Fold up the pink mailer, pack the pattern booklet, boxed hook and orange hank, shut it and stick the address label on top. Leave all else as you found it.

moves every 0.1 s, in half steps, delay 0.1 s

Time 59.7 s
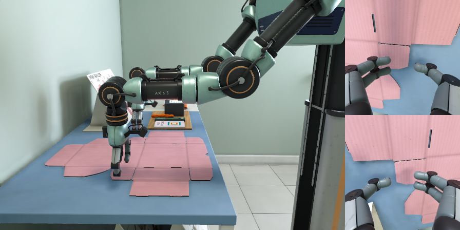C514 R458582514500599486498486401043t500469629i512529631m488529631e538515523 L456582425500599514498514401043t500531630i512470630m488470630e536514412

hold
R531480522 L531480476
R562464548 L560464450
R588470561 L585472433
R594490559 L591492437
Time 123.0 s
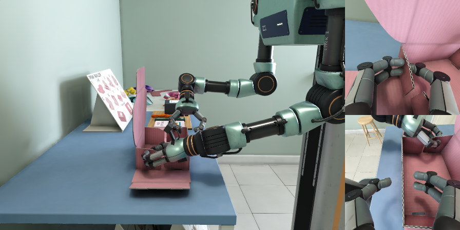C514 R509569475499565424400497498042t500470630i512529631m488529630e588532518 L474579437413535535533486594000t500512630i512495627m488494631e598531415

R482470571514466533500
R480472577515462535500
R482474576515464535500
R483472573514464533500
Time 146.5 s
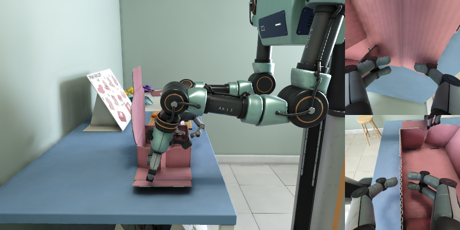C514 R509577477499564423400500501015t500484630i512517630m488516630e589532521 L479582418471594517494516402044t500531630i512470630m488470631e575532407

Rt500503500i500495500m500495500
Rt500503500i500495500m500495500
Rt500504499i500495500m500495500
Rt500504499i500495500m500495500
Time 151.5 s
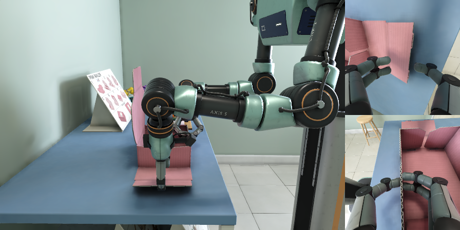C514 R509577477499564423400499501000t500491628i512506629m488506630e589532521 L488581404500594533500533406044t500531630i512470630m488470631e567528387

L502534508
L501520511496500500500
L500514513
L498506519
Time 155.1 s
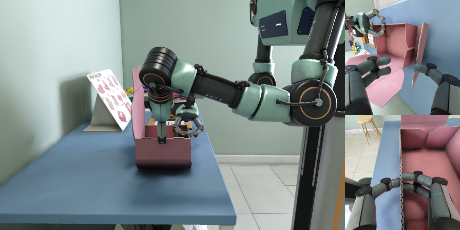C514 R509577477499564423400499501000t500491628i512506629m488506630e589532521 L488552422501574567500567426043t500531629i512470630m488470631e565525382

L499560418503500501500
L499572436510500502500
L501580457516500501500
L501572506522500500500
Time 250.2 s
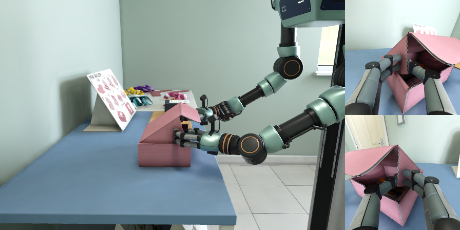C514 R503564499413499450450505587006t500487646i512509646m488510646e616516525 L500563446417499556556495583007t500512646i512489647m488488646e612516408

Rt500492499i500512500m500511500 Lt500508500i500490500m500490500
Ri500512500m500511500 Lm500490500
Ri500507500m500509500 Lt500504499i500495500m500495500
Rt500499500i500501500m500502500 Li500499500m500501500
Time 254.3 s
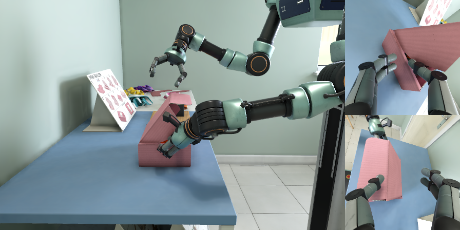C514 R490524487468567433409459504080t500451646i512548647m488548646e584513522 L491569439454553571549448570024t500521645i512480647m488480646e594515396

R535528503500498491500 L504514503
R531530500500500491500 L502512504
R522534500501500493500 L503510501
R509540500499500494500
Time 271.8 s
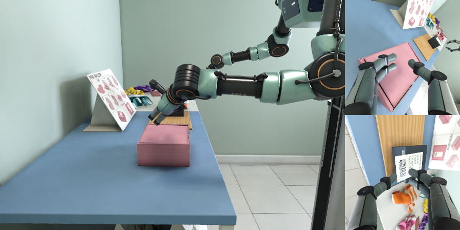C514 R522560617438579500421438501026t500478645i512521646m488521647e628492586 L485549456467553578560448561024t500521645i512480647m488480646e582513394

R487538497
R485530496
R481516498
R479508499
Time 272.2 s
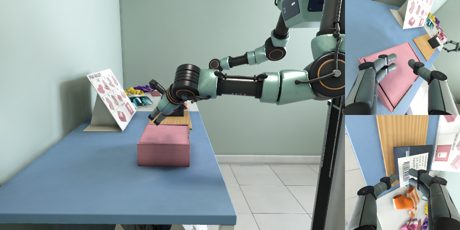C514 R520567617438579500421438501026t500478645i512521646m488521647e624496583 L484549456467553578560448561024t500521645i512480647m488480646e582513394

R478500500
R479496497t500502500i500498500m500497500
R484488499t500503499
R493480499t500503500i500497500m500497500
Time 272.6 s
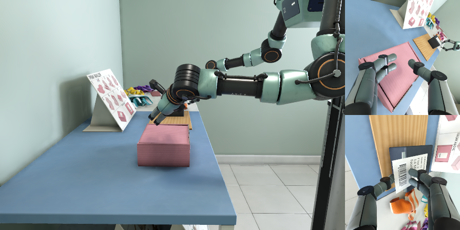C514 R515568617438579500421438501025t500478645i512520646m488521647e618498581 L485549456467553578560448561024t500521645i512480647m488480646e582513394

R497480499t500502500i500499500
R504486498t500505499i500496499m500496499
R506492499t500502500i500499500m500499500
R506492499t500503499i500497499m500497499
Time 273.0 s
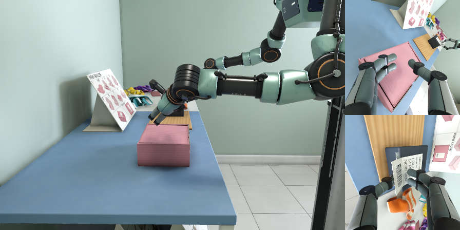C514 R514565617438579501421438501017t500483645i512517646m488517646e619497582 L485549456467553578560448561024t500521645i512480647m488480646e582513394

R506494499t500501501i500498501m500498501
R506496499t500501500i500499500m500499500
R505496497t500505498i500496499m500496499
Rt500501500i500499500m500499500
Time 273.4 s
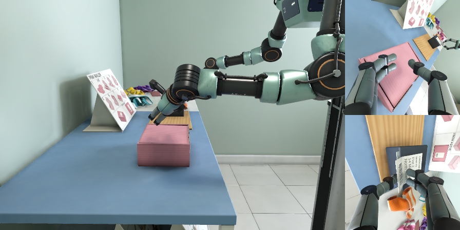C514 R515564617438579500421438501014t500484645i512515646m488515647e620497582 L485549456467553578560448561024t500521645i512480647m488480646e582513394

Rt500504499i500497499m500496499
Rt500498501i500501500m500501500
Rt500502499i500498499m500497499
Rt500502501i500498501m500497501
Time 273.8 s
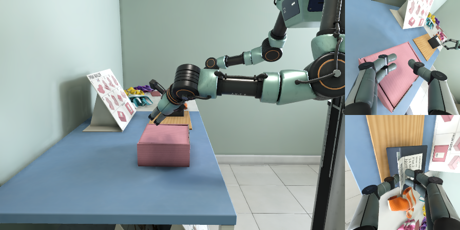C514 R515564617438579500421438501009t500487644i512513646m488513646e620497582 L485549456467553578560448561024t500521645i512480647m488480646e582513394

R502498499m500497501
Rt500502501i500497501m500497501
Rt500503500i500496500m500495500
Rt500504500i500495500m500495500
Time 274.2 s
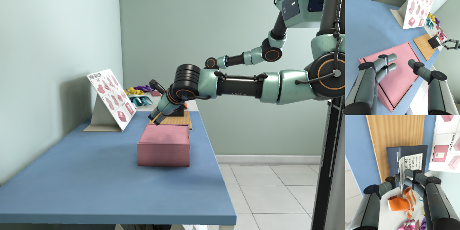C514 R515564617438579500421438501004t500489645i512511647m488509647e620497582 L485549456467553578560448561024t500521645i512480647m488480646e582513394

Rt500504500i500495500m500495500
R501496497t500504500i500495500m500500499
R499488498t500502499i500498499m500497498
R497476499t500506497i500496498m500493497
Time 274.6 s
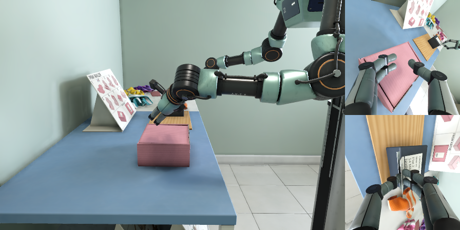C514 R515564617438579500421438501000t500492646i512507647m488507647e620497582 L485549456467553578560448561024t500521645i512480647m488480646e582513394

R493464499t500509495i500493496m500491496
R491458500m500492497
R488452499t500510495i500493497m500491497
R486446498
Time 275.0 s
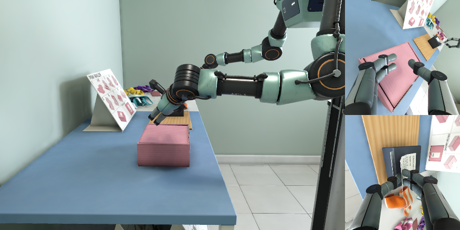C514 R513557617438579501421438501000t500493645i512506646m488506646e621494585 L484549456467553578560448561024t500521645i512480647m488480646e582513394

R486438498
R490434498
R501430497
R508432498
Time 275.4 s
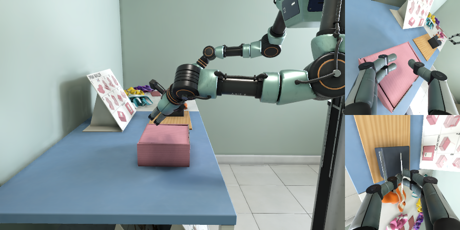C514 R511545617438579501421438501000t500493645i512506646m488505647e622489590 L484549456467553578560448561024t500521645i512480647m488480646e582513394

R510456497
hold
hold
hold
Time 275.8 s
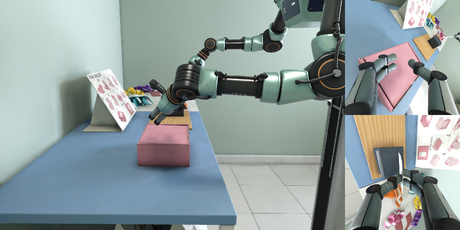C514 R512538617438579501421438501000t500493645i512506646m488505647e624486593 L485549456467553578560448561024t500521645i512480647m488480646e582513394

hold
B500501501
B499507509
B496519525
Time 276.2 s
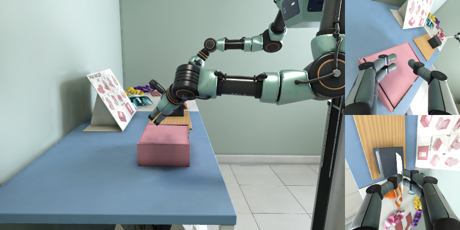C514 R512538617438579500421438501000t500493645i512506646m488505647e623486593 L484549456467553578560448561024t500521645i512480647m488480646e582513394

B492533543
B489545556
B488553566
B487554568
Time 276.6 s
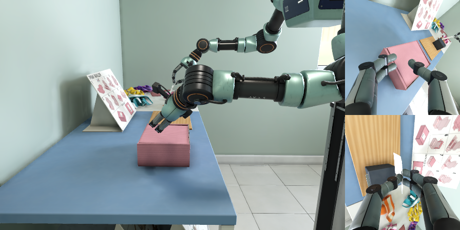C514 R494538587439579492422438491000t500493645i512506646m488505647e605486574 L488549424457554573551448569024t500521645i512480647m488480646e594513370

B487552568
B489545559
B492534546
B495520528
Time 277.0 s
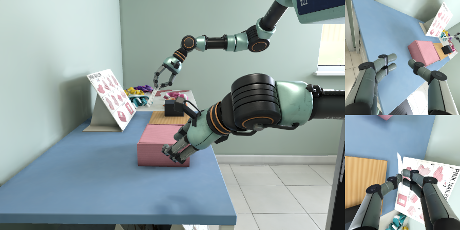C514 R476537540441579482425438476000t500493645i512506646m488505647e589486551 L499549379445553564539448576024t500521645i512480647m488480646e612513348

hold
hold
hold
hold
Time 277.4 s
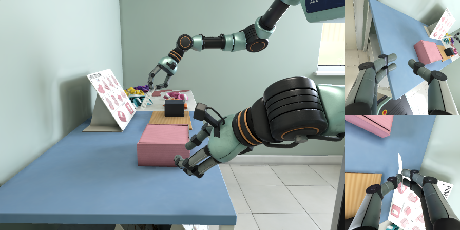C514 R473538533442579480426438474000t500493645i512506646m488505647e587486548 L502549373443553562536448578024t500521645i512480647m488480646e614513347

hold
hold
hold
hold
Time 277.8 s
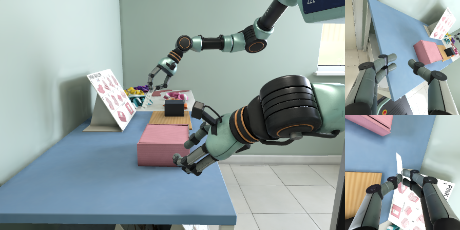C514 R473538533442579480426438474000t500493645i512506646m488505647e587486548 L502549373443553562536448578024t500521645i512480647m488480646e614513347

hold
hold
R514498455500508500500
R526498409500516500500
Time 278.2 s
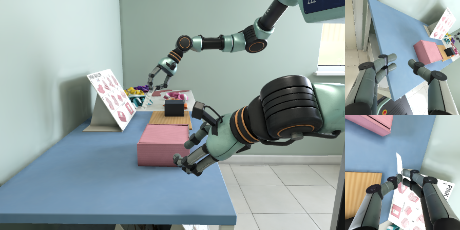C514 R473538533442579480425438475000t500493645i512506646m488505647e588487547 L502549373443553562536448578024t500521645i512480647m488480646e614513347

R534496385500522500500
R535496387500522500500
R532496388500522500500
R531500391500522500500
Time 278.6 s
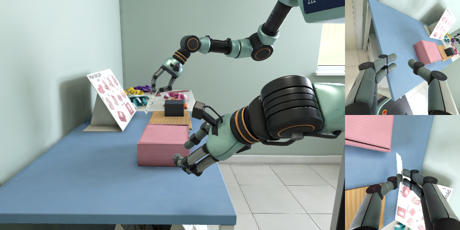C514 R480538511439579489423438486000t500493645i512506646m488505647e592500534 L502549372443553562536448578024t500521645i512480647m488480646e614513347

R531504391500522500500
R532510393500522500500
R532522393500522500500
R529530401502520499500
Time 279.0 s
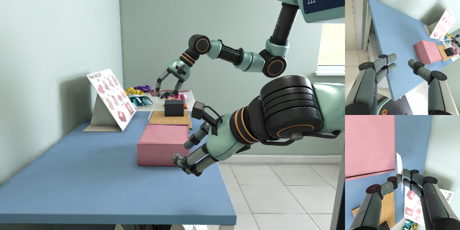C514 R485539492438579497421438497000t500493645i512506646m488505647e596512512 L502549373443553562536448578024t500521645i512480647m488480646e614513347

R520522437502512499500
hold
R501500502
hold
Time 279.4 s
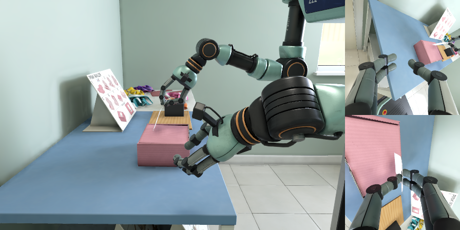C514 R488543478439579503421439503000t500493645i512506646m488505647e601516487 L502549372443553562536448578024t500521645i512480647m488480646e614513347

hold
R502498499
R496502500503502501500
R483508502507506501500
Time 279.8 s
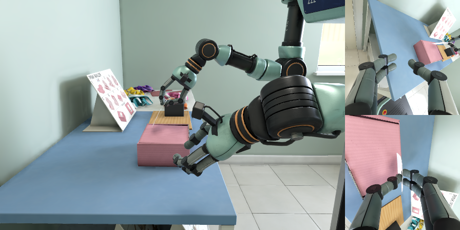C514 R488544479439579503421439503000t500493645i512506646m488505647e601516486 L502549372443553562536448578024t500521645i512480647m488480646e614513347

R488516504507506501500
R510524502504504500500
R532530502502502499500
R540530500
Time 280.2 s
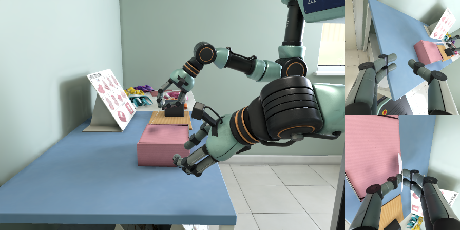C514 R487547479439579508421438504000t500493645i512506646m488505647e600516484 L501549372443553562536448578024t500521645i512480647m488480646e614513347

R540532500
R539538498
R535542498
R529544499
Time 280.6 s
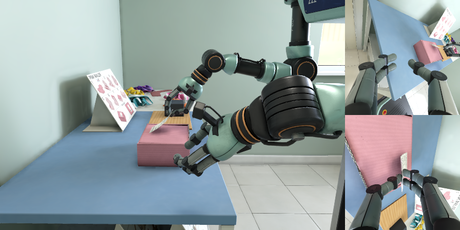C514 R495555479439579509421439504000t500493645i512506646m488505647e611516482 L502549372443553562536448578024t500521645i512480647m488480646e614513347

R522540500
R516536501
R512526501
R505512502
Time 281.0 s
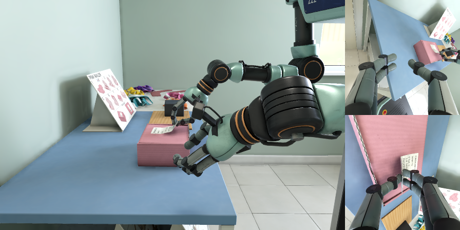C514 R499564479439579509421439504000t500493645i512506646m488505647e614515483 L502549372443553562536448578024t500521645i512480647m488480646e614513347

hold
hold
hold
hold
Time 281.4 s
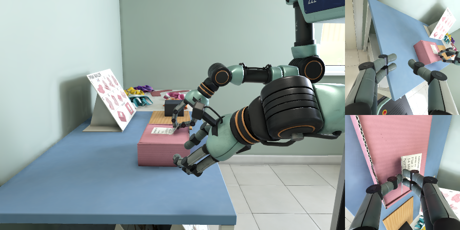C514 R499565479439579509421439504000t500493645i512506646m488505647e614515483 L502549372443553562536448578024t500521645i512480647m488480646e614513347

hold
R501500502
Rt500510495i500494498
hold
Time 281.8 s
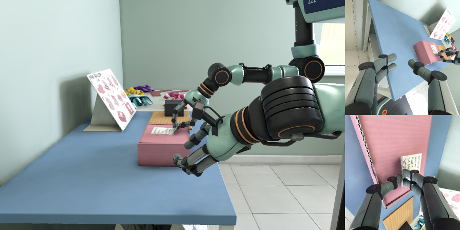C514 R499565479439579508421439504000t500493645i512506646m488505647e614515483 L502549372443553562536448578024t500521645i512480647m488480646e614513347

hold
R497500504496498487500t500506497i500496498m500495498
R493500504493496472500t500501500i500499500m500499500
R488500504491496464500t500499500i500501500m500501500
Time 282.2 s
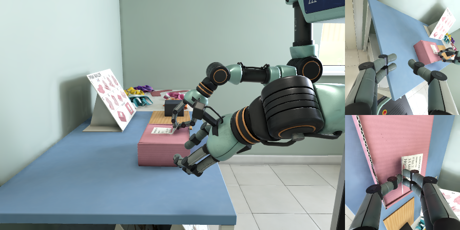C514 R499565479443582507418443504000t500493645i512506646m488505647e613516484 L502549372443553562536448578024t500521645i512480647m488480646e614513347

R486504503493498463500t500497500i500503500m500503500
R484504504495498462500t500495500i500504499m500503499
R483504502497498462500t500491501i500506499m500508499
R484506504497500463500t500479503i500514500m500516500
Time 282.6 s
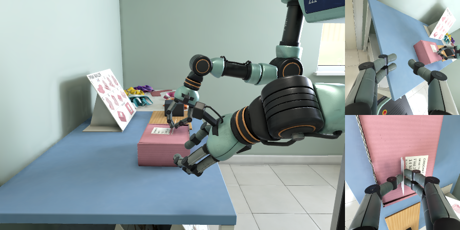C514 R497565479465594502406465504000t500493643i512510646m488509646e598516488 L502549372443553562536448578024t500521645i512480647m488480646e614513347

R486506503497500463500t500476503m500514500
R492508502497500468500t500475503m500509500
R495510503499500471500t500481502m500503500
R496506502499500476500t500490501
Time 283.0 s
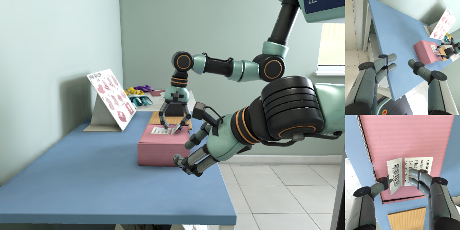C514 R494566479491600500401491505039t500467645i512523646m488523646e579513488 L502549372443553562536448578024t500521645i512480647m488480646e614513347

R498502501499500476500t500497501
R501502502499500476500t500501501
R501500502498500479500t500504501
R500500500498500487500t500506500
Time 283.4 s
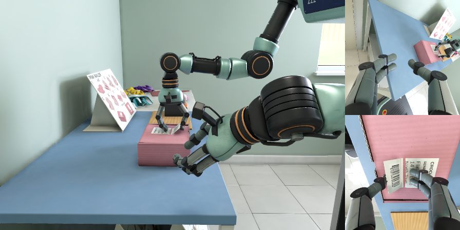C514 R494567479507600500400507505041t500465646i512523646m488523646e569509488 L502549372443553562536448578024t500521645i512480647m488480646e614513346

Rt500509498i500493498m500493498
R504502500t500519494i500485495m500486495
R507502501t500518494m500486495
R509498500t500508498i500496499m500496499
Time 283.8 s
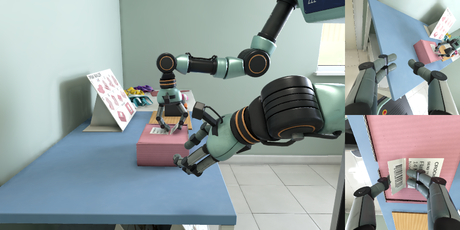C514 R495567479510600499401510505014t500481642i512512643m488512643e569509488 L502549372443553562536448578024t500521645i512480647m488480646e614513346

R509498500t500496502i500509503m500509503
R511498499t500482504i500523504m500523504
R512496501t500491504i500513503m500513503
R512496501t500485502i500515501m500515501
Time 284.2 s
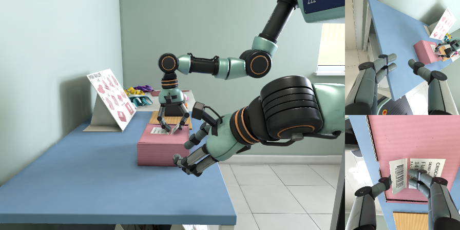C514 R496567479509600499401509505033t500474644i512523646m488523645e570510488 L502549372443553562536448578024t500521645i512480647m488480646e614513346

R512498501t500491501i500508501m500508501
R513500500t500482500i500518501m500518501
R513502500t500490500i500511501m500511501
R512502501t500488499i500515500m500514500
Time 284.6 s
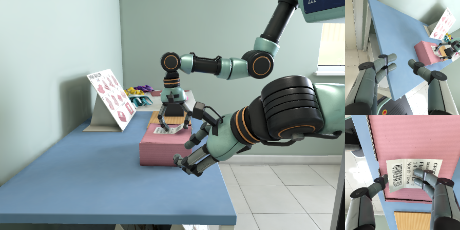C514 R498566479509600499401509505058t500460646i512535646m488535646e572510488 L502549372443553562536448578024t500521645i512480647m488480646e614513346

R509502500t500498500i500511500m500511500
R509502500t500494500i500517499m500518499
R507502501i500515499m500516499
R505502502i500513499m500514499
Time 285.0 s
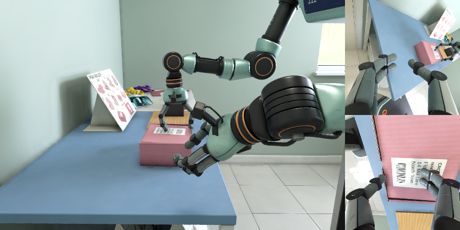C514 R500566479509600499400509505078t500453646i512548646m488548646e574511488 L502549372443553562536448578024t500521645i512480647m488480646e614513347

R503502501i500508500
Ri500504500m500505500
Ri500501501m500502501
Rt500504500i500497501m500497501
R500496500t500509500i500487501m500486501
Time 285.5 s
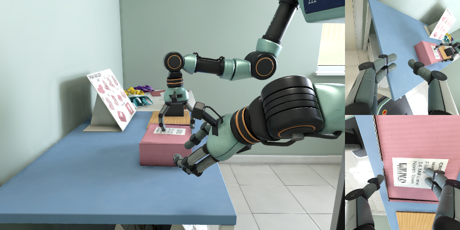C514 R500566479509600499400509505088t500451646i512555646m488557646e574511488 L502549372443553562536448578024t500521645i512480647m488480646e614513347

R500490500t500508500
R494490501500500500500i500488500m500487500
R490492503502502504500i500488500m500488500
R488496504500502504500t500502500i500488500m500488500
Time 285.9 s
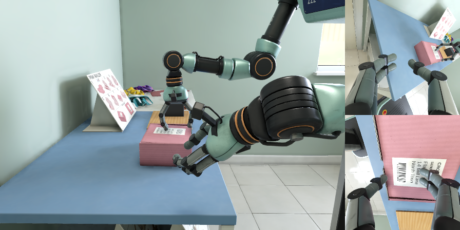C514 R499565479509600499400509505066t500459646i512542647m488542646e573511488 L502549372443553562536448578024t500521645i512480647m488480646e614513347

R489498501500500504500t500504500i500488500m500488500
R487500502501500506500t500511500i500488500m500488500
R487500502501502506500t500512500i500488500m500488500
R487498502501502506500t500512500i500495500m500494500
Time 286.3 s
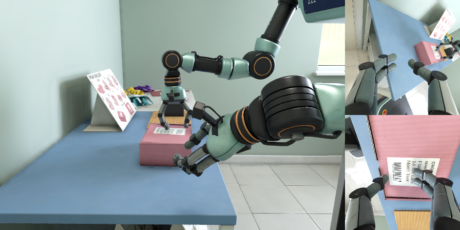C514 R497565479506600500400506505049t500463646i512529647m488530647e573511488 L502549372443553562536448578024t500521645i512480647m488480646e614513346

R486498503499502507500t500511500i500495500m500495500
R487500502t500506500i500497500m500496500
R490500503500500504500t500501500i500498500m500499500
R494502501t500506498i500494499m500494499
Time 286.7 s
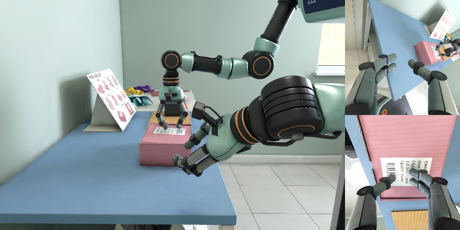C514 R493565480501600500400501507027t500477646i512521647m488521647e572510489 L502549372443553562536448578024t500521645i512480647m488480646e614513346

R498506501t500501500i500499500m500499500
R502508499t500506499i500496499m500496499
R502506499t500499500i500501500m500501500
R503504501t500499500
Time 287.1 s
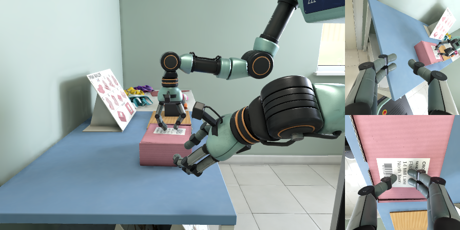C514 R493567480500600500400500507020t500481645i512518646m488518646e572510488 L502549372443553562536448578024t500521645i512480647m488480646e614513346

hold
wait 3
R502502499
R502506499
R503508501i500501501
